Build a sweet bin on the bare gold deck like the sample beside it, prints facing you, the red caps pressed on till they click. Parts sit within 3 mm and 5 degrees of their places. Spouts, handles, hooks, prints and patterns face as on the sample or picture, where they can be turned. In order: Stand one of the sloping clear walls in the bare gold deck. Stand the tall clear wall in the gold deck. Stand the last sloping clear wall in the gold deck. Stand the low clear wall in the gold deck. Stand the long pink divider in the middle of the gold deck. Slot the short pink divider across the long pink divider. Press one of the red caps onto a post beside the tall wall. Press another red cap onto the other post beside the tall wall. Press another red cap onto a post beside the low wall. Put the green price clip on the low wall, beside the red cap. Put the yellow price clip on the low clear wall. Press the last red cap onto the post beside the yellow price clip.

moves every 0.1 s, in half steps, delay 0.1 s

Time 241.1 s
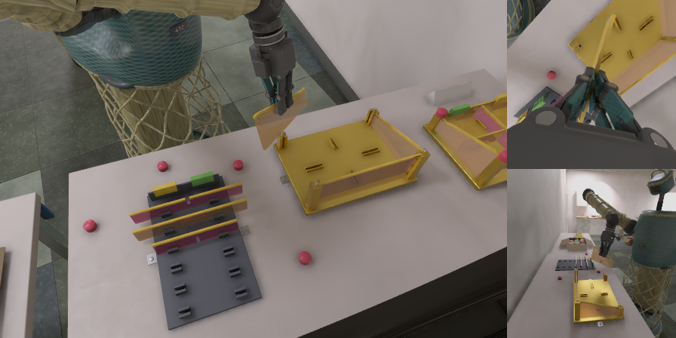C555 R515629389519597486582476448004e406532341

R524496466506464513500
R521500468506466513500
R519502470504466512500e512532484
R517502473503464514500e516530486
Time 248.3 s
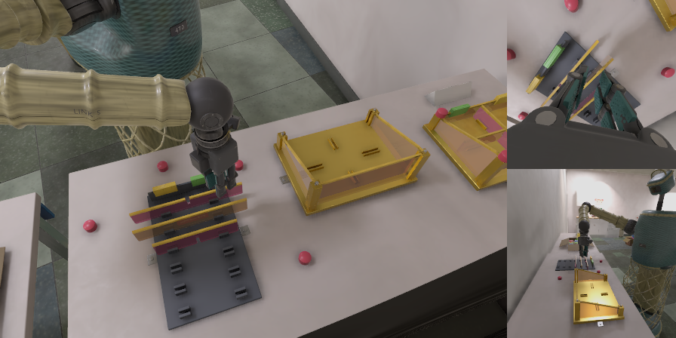C555 R477648348500600500568500427023e364556328

R447524471499538502500e446526503
R451526473499534502500
R456530476500530500500
R467530481500524500500
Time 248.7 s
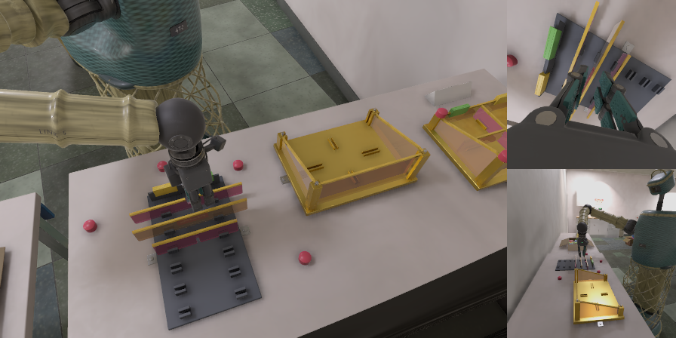C555 R464655341500600500542500409023e348563329

R477526488500518500500
R489518495
R496512500
hold
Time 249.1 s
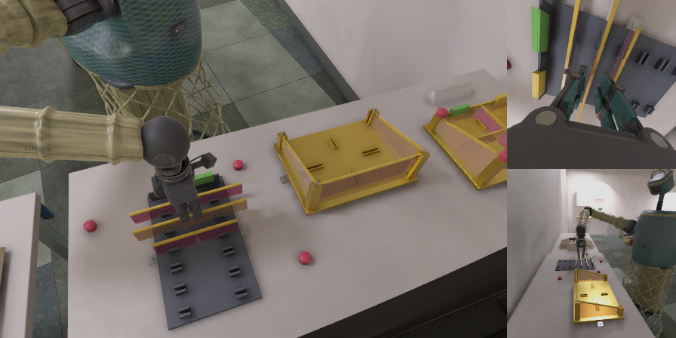C555 R460660338500600500532500405023e345565329

hold
R502498501500502500500
hold
hold
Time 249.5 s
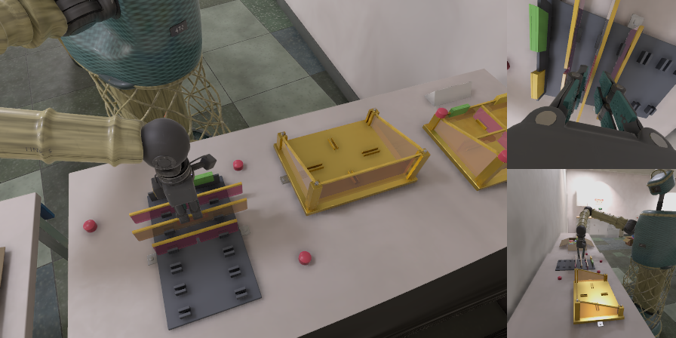C555 R460660338500600500532500405023e345565329

R502510501499500502500
R502522501
R502528501
R502530501
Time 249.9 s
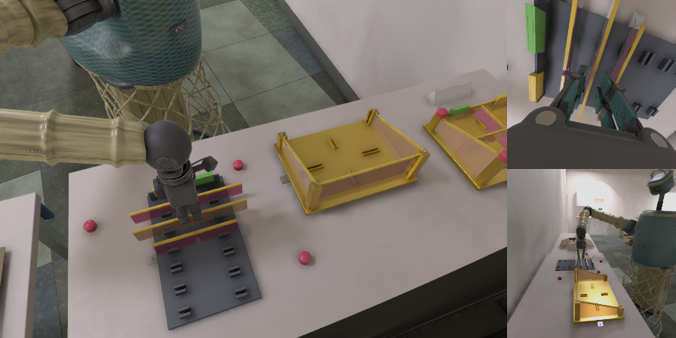C555 R460663338499600500532500405023e347565328

R499528502e503514495
R499524502
hold
R502502501
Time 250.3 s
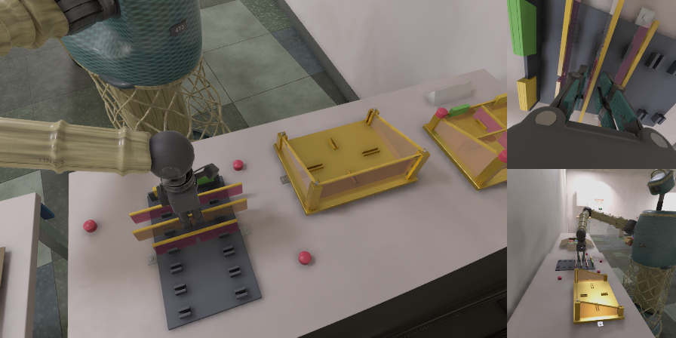C555 R460669338499600500532500405023e348568327

hold
R502500501500500500477
hold
hold
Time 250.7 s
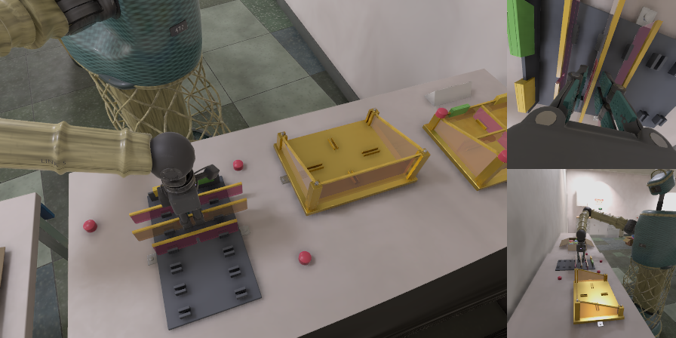C555 R460669338499600500532500405022e349568327

R499498502
hold
hold
hold
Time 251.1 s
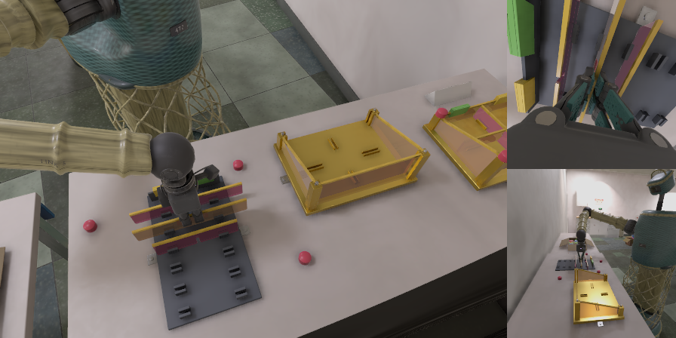C555 R460669338499600500532500405004e349568327

hold
R502492501
R502482501
R501464503
R504446505
R518430516e508476505
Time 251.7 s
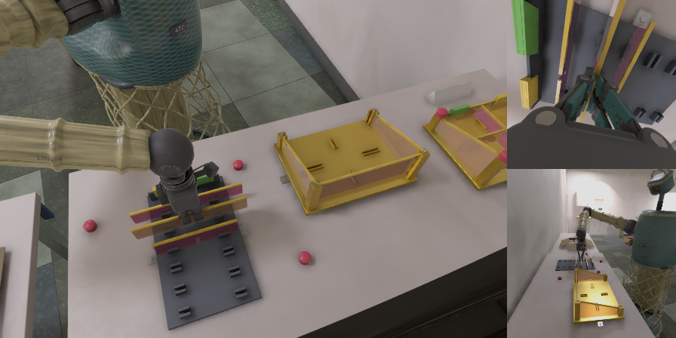C555 R460665338499600500532500405004e347566328

R535426530e527466503
R556432543e554454501
R570442554e574450500
R577454561e587448501
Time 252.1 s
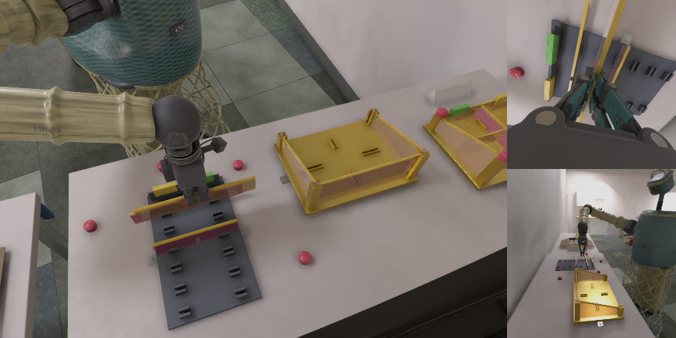C555 R467650344499600499532500405004e353559329

R579464565e595452504
R583470567e598460506
R585478567e603464509
R587484568e604468512
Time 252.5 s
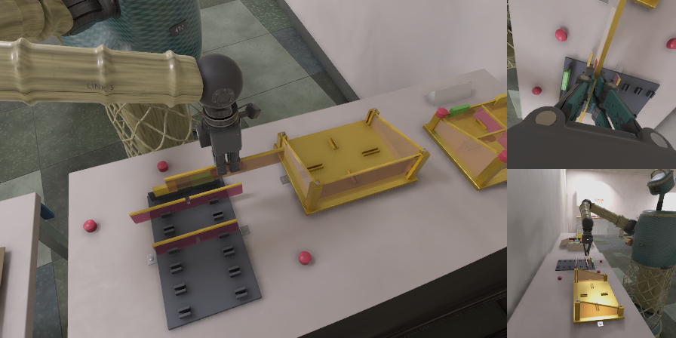C555 R487641360499600499532500405004e380546330

R586486570e605472518
R586490570e605476522
R587494568e605482525
R587498568e606488528
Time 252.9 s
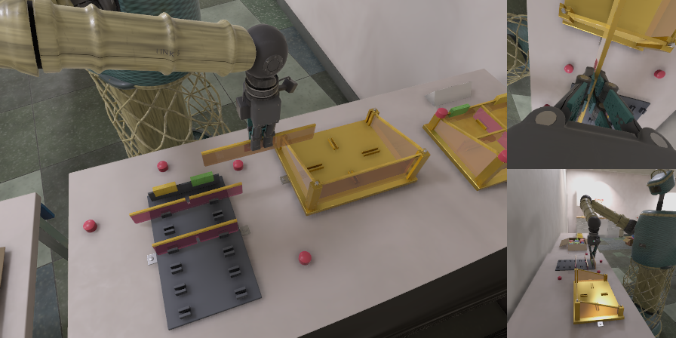C555 R504639373499600499532500405004e398541334

R587502568e604492531
R586506570e602496534
R587508568e602502537
R585514567e598506539
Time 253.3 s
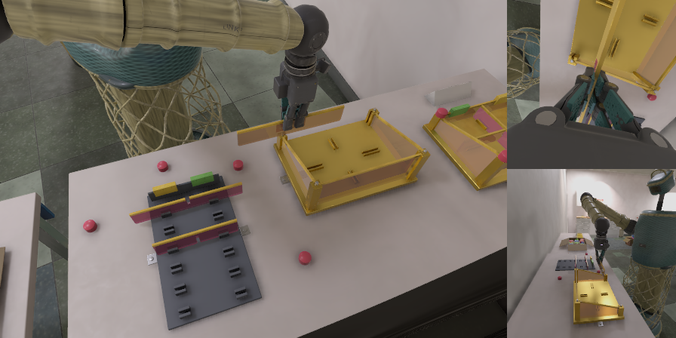C555 R523639388499600500532500405004e421539341

R582516565e594510542
R575522558e587514539
R567524550e576516537
R555528540e563520531
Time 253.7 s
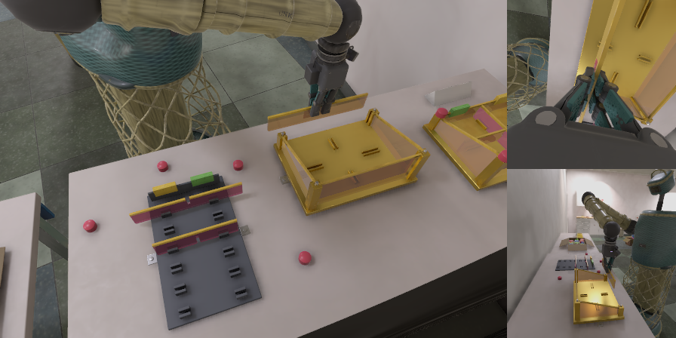C555 R541643402498600500532500405004e442541350

R542530531e550522522
R526528519e534518514
R515524510500500500500e521514509
R507516504e511510502
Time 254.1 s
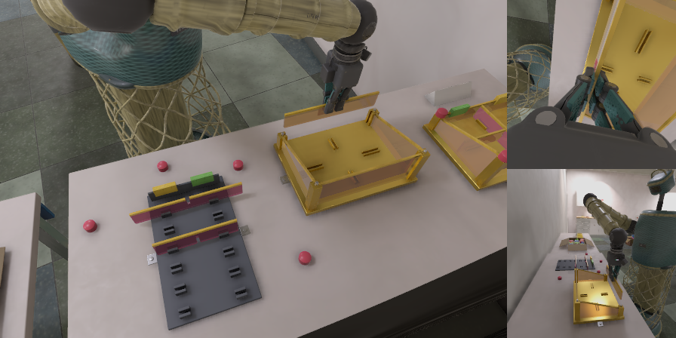C555 R551650410499600500532500405004e455546356

R502508501
hold
hold
hold
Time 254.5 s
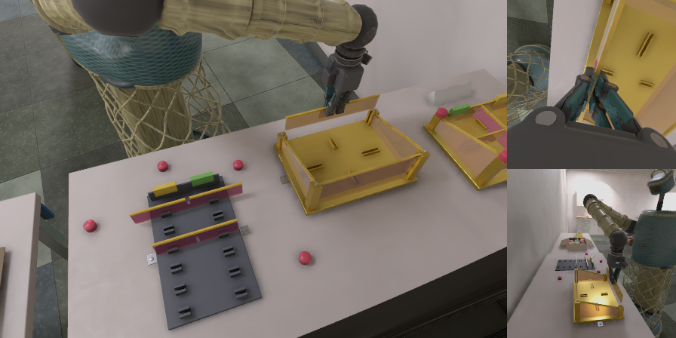C555 R551652410499600500532500405004e455546356

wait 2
R500508500
R499516497501500498500
R499520497
R500522500
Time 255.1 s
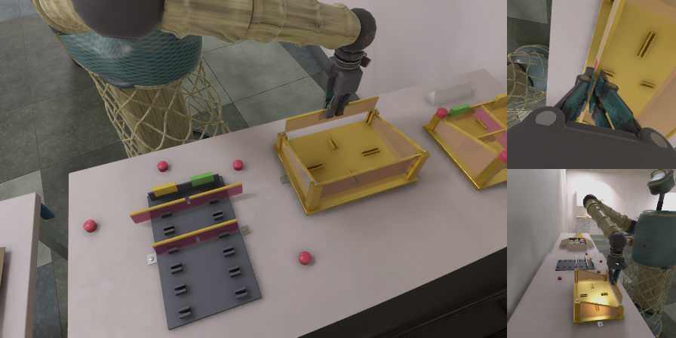C555 R551654410499600500532500405004e456547355

R499528502
R500534500e510520499
R500542500e511526498
R500548500e513524499
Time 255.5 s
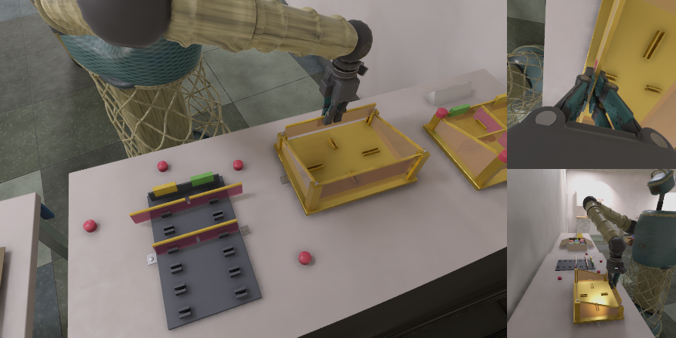C555 R551661410499600500532500405004e457550355

R500538500498500499500e511522498
R500524500e507512500
R500512500
hold
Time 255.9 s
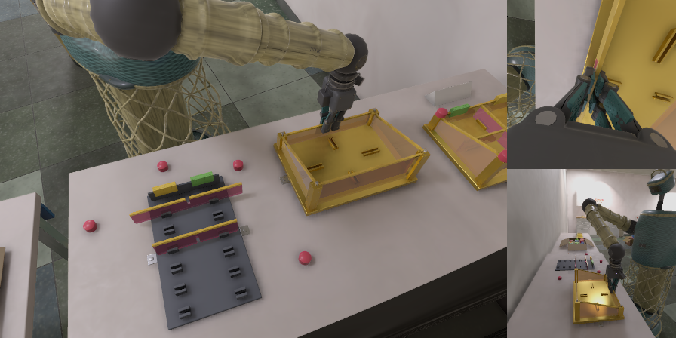C555 R551668410500600499532500405004e460554355

hold
R500500500
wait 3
R500500500500500500513
hold
hold
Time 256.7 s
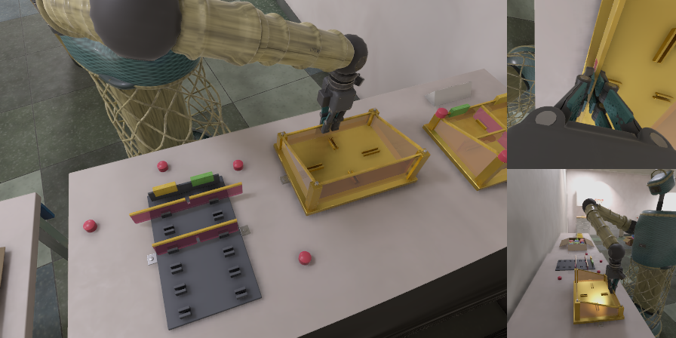C555 R551668410500600500532500405010e460554355

hold
hold
hold
R502494501
R500486500
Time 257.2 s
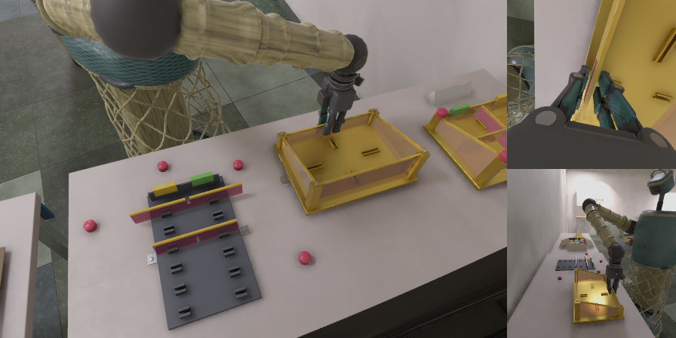C555 R551668410500600500532500405019e459554355

R500470500
R494454498
R474446485e462472485
R450446470500500500504e440472468
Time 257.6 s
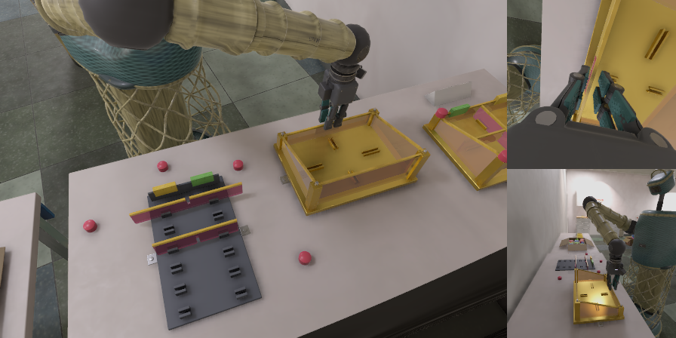C555 R550660409500600499532500405019e458550355

R431454456e422470462
R419466448e413472458
R413476447e407482457
R411482446e404486457
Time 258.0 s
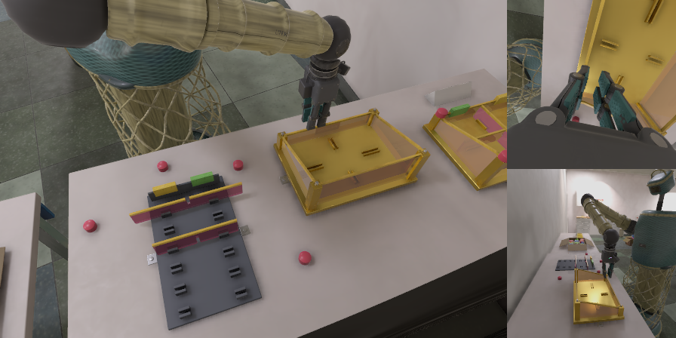C555 R535651399501600499532499405023e441544347

R410488444e402490461
R408490443e400494464
R408492443e397500467
R408496443e395502471
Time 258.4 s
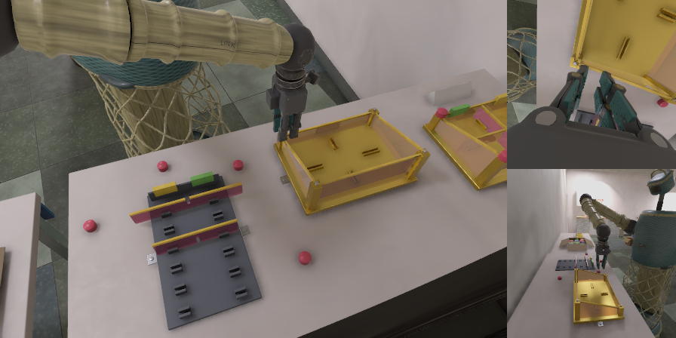C555 R515649387501600500532499405023e419542338

R411498443e396508473
R411502443e392512476
R410502444e391518480
R408506443e389524484
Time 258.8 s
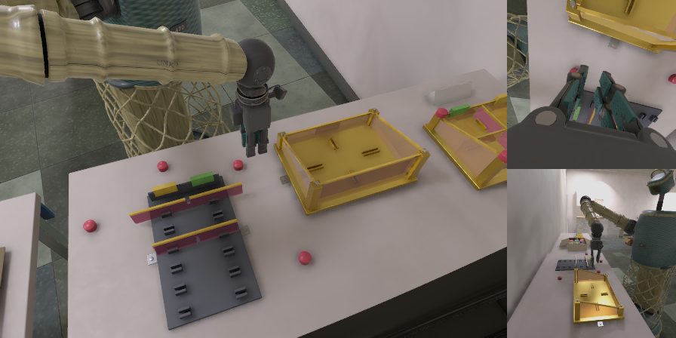C555 R495648374501600500532500405023e395543332

R411508443e389528488
R410512444e388532492
R411516443e391538496
R414520445e393544500
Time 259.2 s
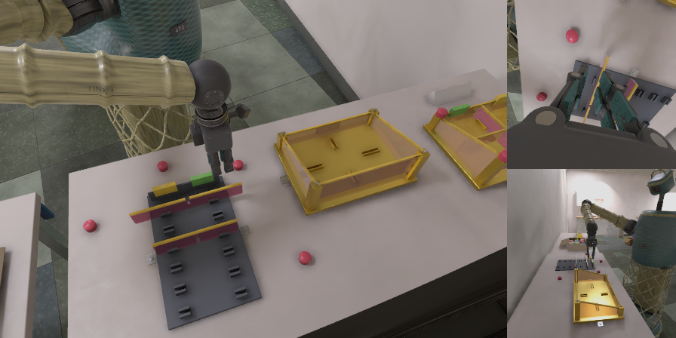C555 R475650362500600500532500405023e370550329

R421526449e405546503
R430532457e419544505
R451534469e450536504
R471534482
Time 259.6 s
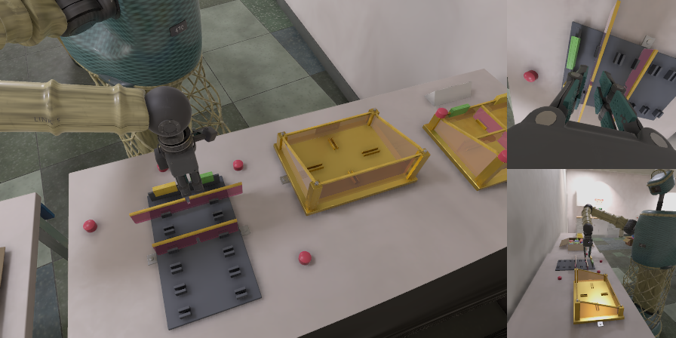C555 R459656352500600500532500405023e348560330

R488524492
R497512498
R500504500
hold
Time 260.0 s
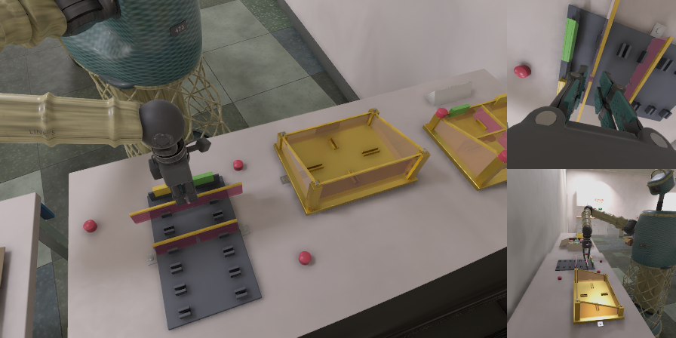C555 R456661350500600500532500405023e344563330

hold
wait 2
R502508501
R502520501
R503528499
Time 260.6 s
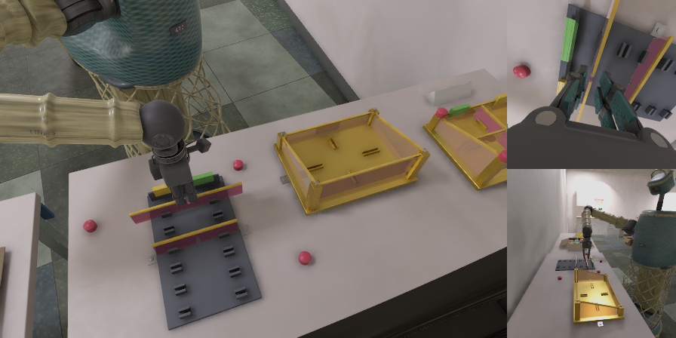C555 R456662350500600499532500405023e345564329

R503530499
R500528500
R499522502
R501512503
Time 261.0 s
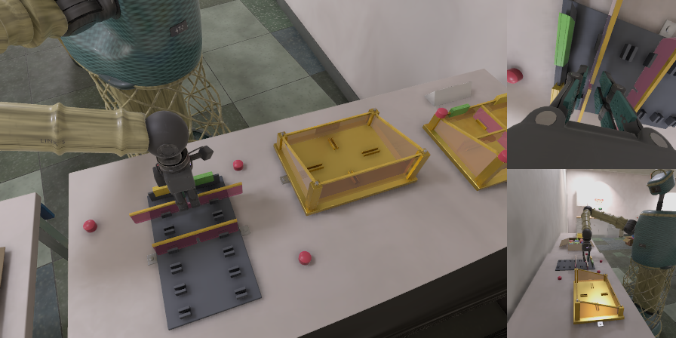C555 R456668350499600500532500405023e347564329

hold
hold
R500498500500500500477
hold
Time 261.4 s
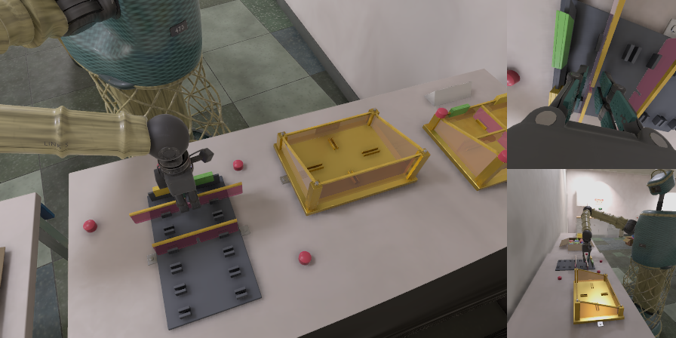C555 R456670350499600499532500405023e348565328

hold
hold
hold
hold
R502494501
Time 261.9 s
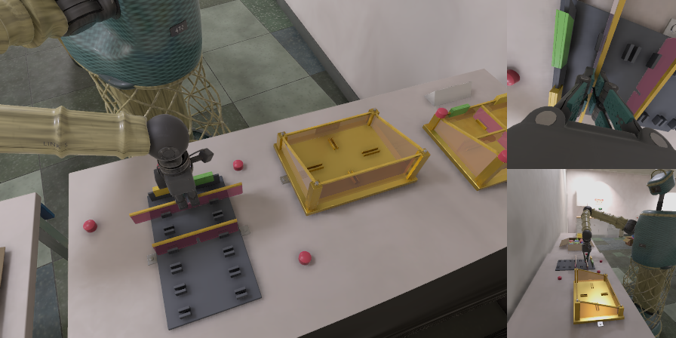C555 R456670350499600500532500405004e348565328

R502486501e493506500
R502468501e486500503
R503450502
R516434508
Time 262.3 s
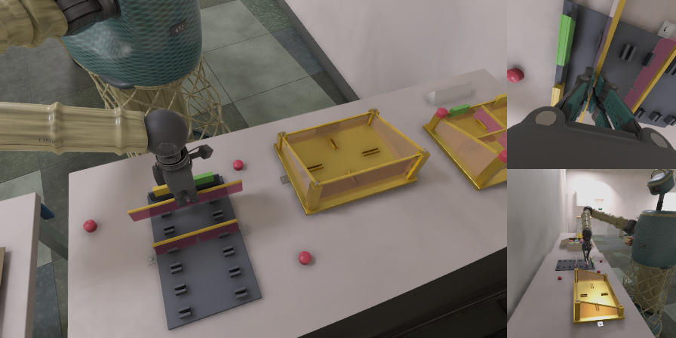C555 R457663350500600500532500405004e345564329

R534426514
R556430520
R572440525e574452500
R585452531e589456498
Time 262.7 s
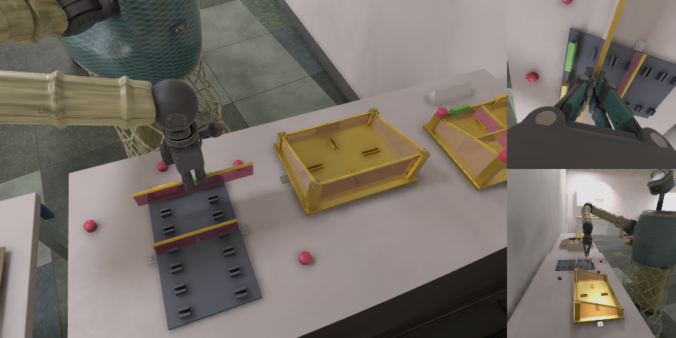C555 R465650353499600499532500405004e351556330

R591460532e599456502
R594468534e606460506
R596476536e604468508
R599480535e605474510
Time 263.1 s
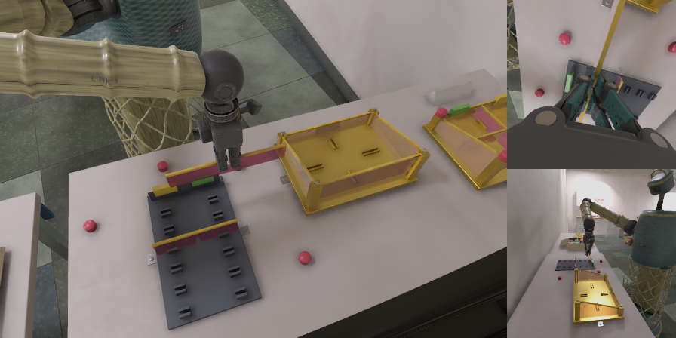C555 R486642360499600499532500405004e373546330

R599484535
R599490535
R599492535e601488520
R599496535e601498520
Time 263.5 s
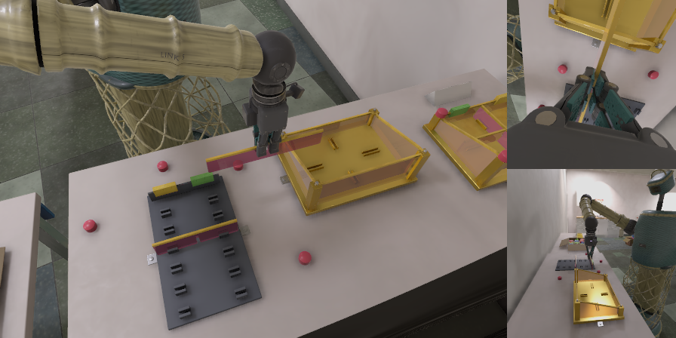C555 R507639368499600500532500405004e397540334

R600498533e599500523
R600502533e599502528
R599502535e597506531
R595508533e592512531
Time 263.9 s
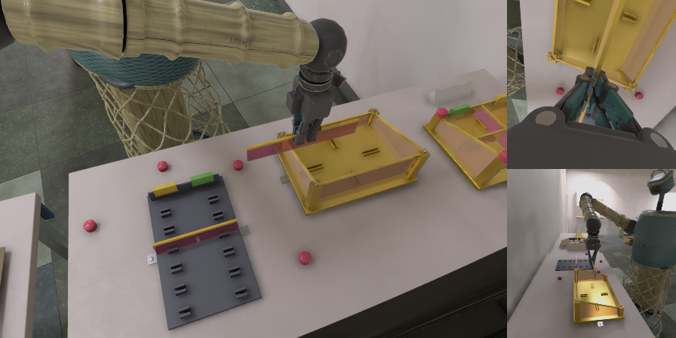C555 R529639376499600500532500405004e419540339

R592510531e588514533
R584514528e579516532
R575516524e570520528
R561518520e558518525
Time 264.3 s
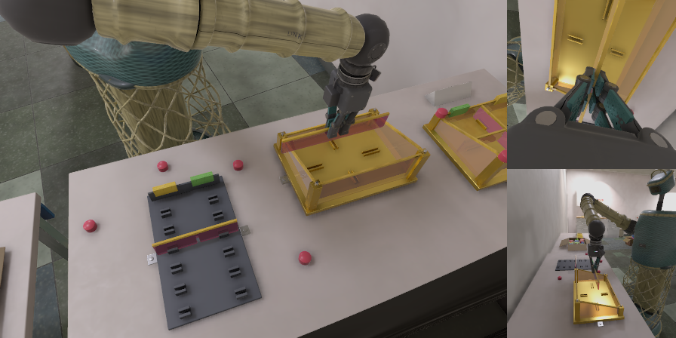C555 R549641382499600500532500405004e439543347

R548518514e545518519
R532518509e528516511
R520516506e521512509
R509512501e511508502
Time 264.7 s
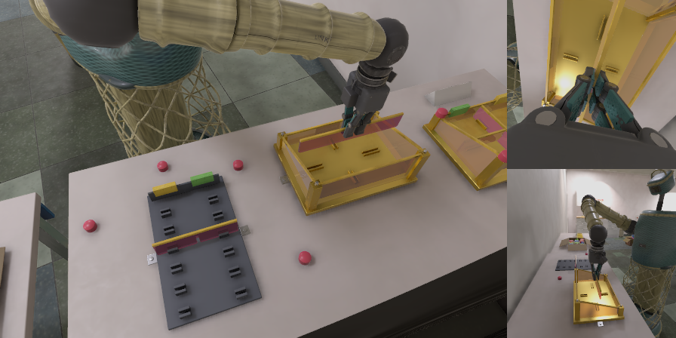C555 R559646386499600500532500405004e451547352

R503506499
R500502500
hold
hold
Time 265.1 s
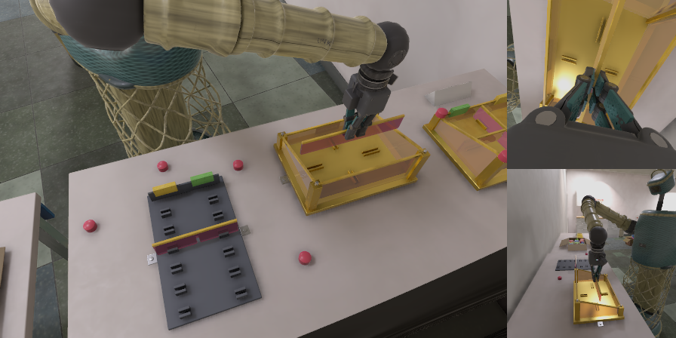C555 R559647386500600500532500405004e451548351

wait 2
R498506499
R497514501
R497520501
R500522500
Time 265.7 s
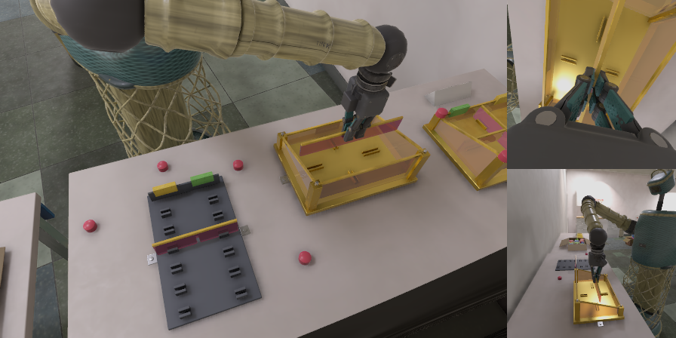C555 R559649386500600500532500405004e451549351

R500534500
R500546500e512528496
R500554500e513534494
R500554500e514528497
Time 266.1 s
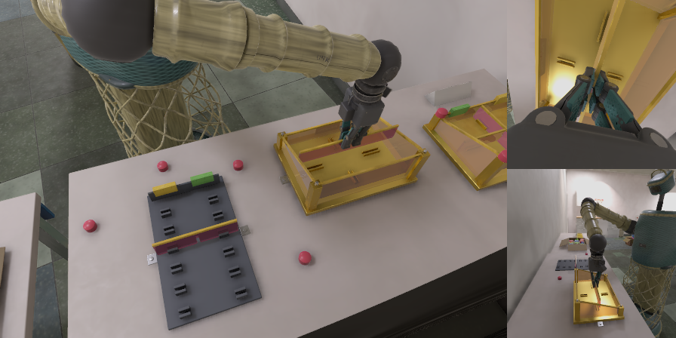C555 R559658386499600500532500405004e453552351

R500542500e512518500
R499532502e509514501
R500522500e506514499
R500516500e504512498
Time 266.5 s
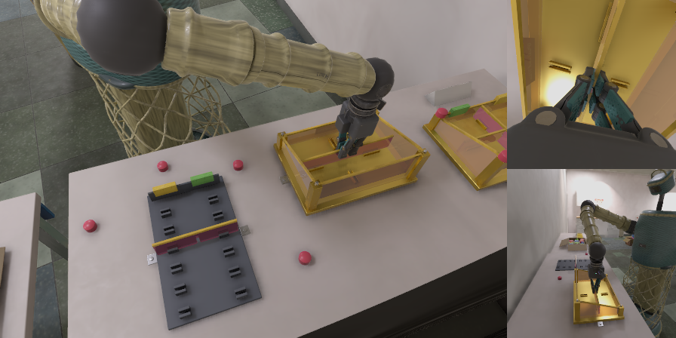C555 R559667386499600499532500405004e456557351

R500508500
hold
hold
R500500500500500500513
hold
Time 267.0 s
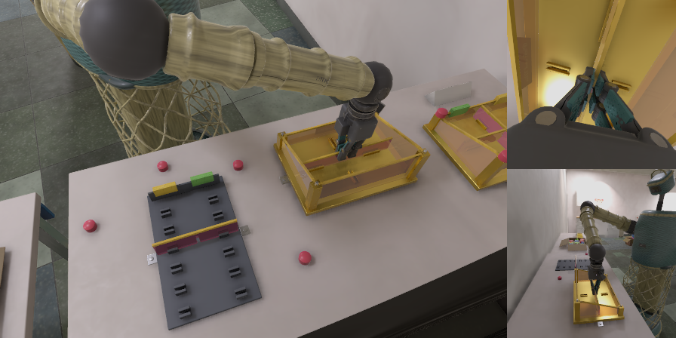C555 R559668386500600500532500405004e456559350

hold
hold
hold
hold
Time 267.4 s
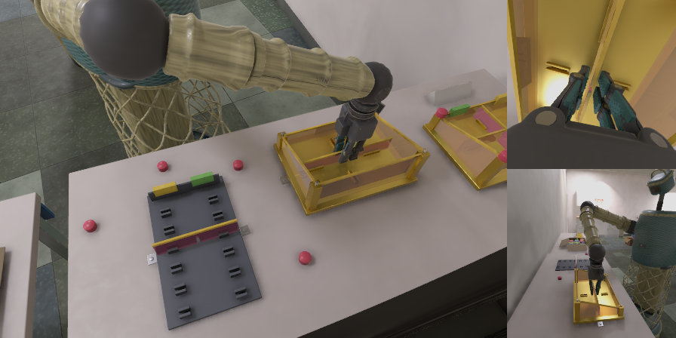C555 R559669385500600500532500405019e456559350

hold
hold
R499494502
R499484502
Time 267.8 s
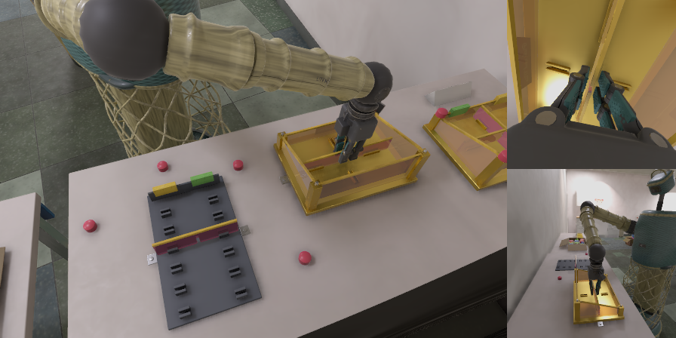C555 R559669385500600500532500405019e456559350

R500466500
R498450499
R485434490e473466494
R467426481499500502500e453462484
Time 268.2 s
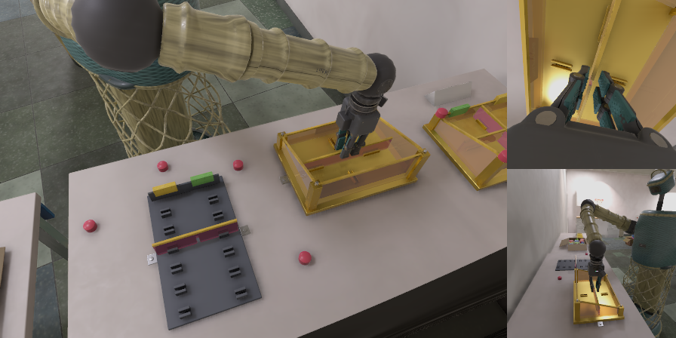C555 R559662385500600500532500405019e454554351

R444432469497500501500e432458476
R425446457e417460470
R414462449498500499500e408470465
R409474446e402478463
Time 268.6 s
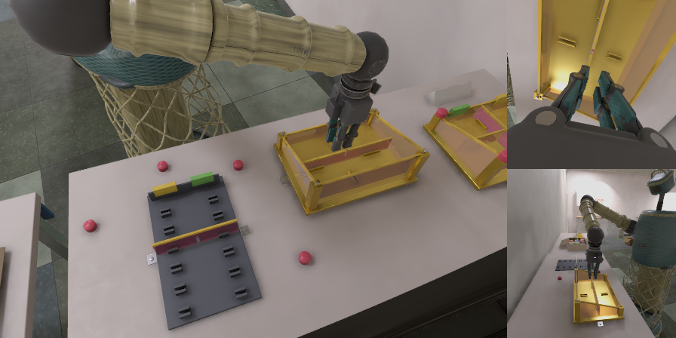C555 R547648379500600498532498405019e440546346

R407484445497500501500e403484466
R407492445e403490469
R407498445497500501500e402496471
R406502442497500501500e401502472
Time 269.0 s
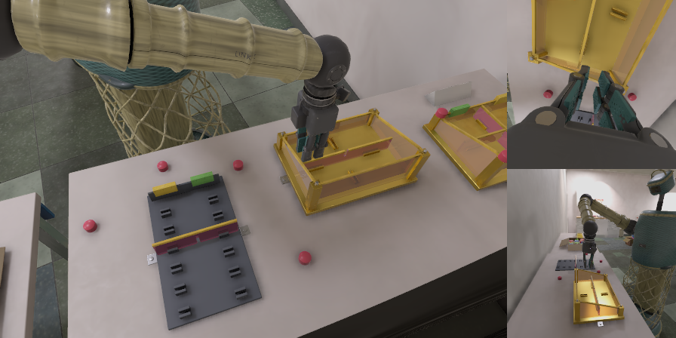C555 R527643367501600496532496405019e418542338

R407504445497500501500e402506475
R407510445497500501500e403510478
R409512446497500501500e402514482
R409516446497500501500e401520484
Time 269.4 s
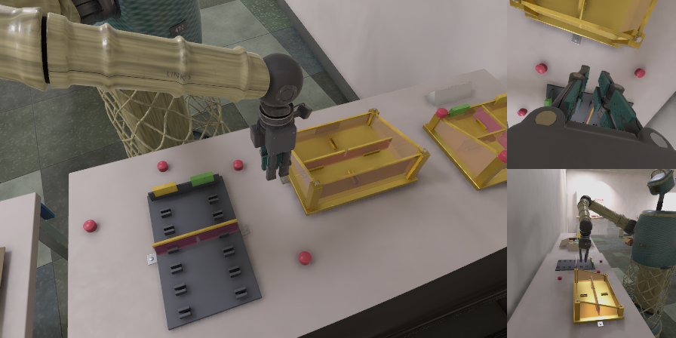C555 R507644354502600494532494405019e396543332

R409518446497500501500e400524488
R409520446497500501500e403526492
R409524446497500501500e403532495
R413526447496500500500e404536498
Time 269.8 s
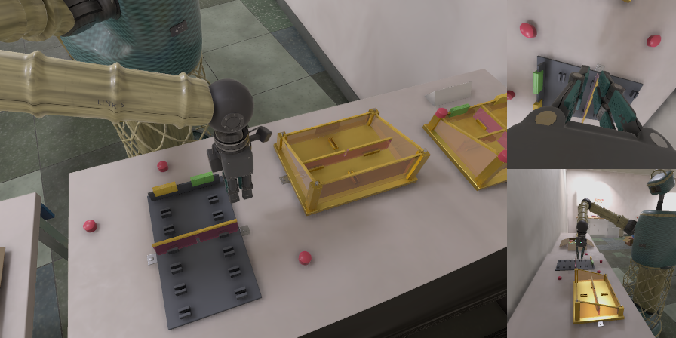C555 R486648342502600493532492406019e373548329

R420530451e410540499
R430532457e425538502
R447530468497500501500e448530503
R465528480e464524501
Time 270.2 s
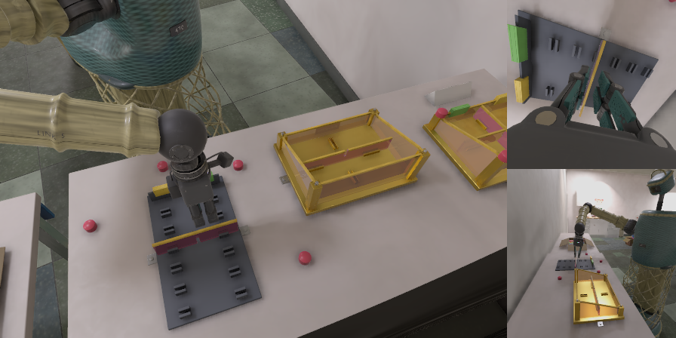C555 R468655331503600491532491406019e353557329

R482520491
R494512498
hold
hold
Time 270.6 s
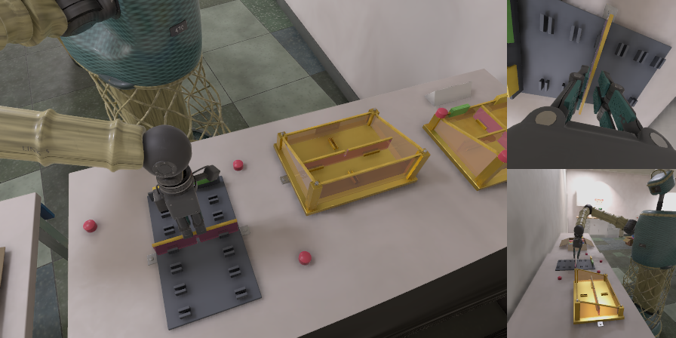C555 R463660328503599490532490406019e348561329

R502498501
hold
hold
hold
R502512501
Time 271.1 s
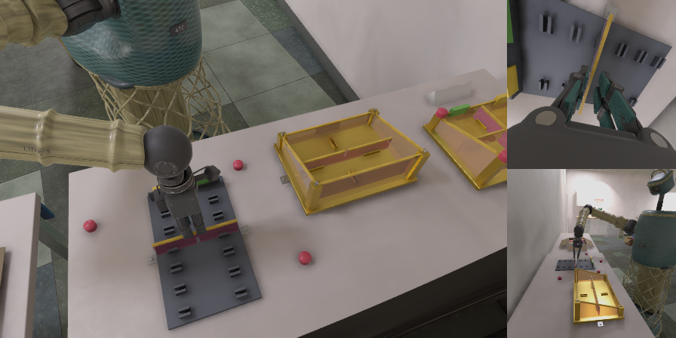C555 R463660328503599490532490406019e348561329

R503526499500502500500
R502530497
R502526497
R501524498
